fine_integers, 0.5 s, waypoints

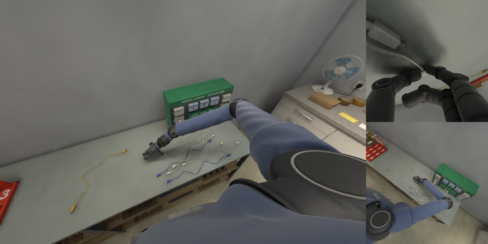R 683 52 25, 21 64 -74, -68 64 36, 0, tips 0 -24 171, 15 5 174, -15 -25 119. Base. Head -24 47. Camera 130 -38 926, 62 -27 -73, -40 -92 0
68278,5204,2520,-8730,24204,7864,0,0,-2416,17068,1517,497,17437,-1517,-2538,11924,0,0,0,-4121,8188

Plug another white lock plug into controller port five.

68274,5192,2496,-8731,24205,7861,3,0,-1223,16353,1517,-1469,16251,-1517,-2536,11938,0,0,2,-4113,8189
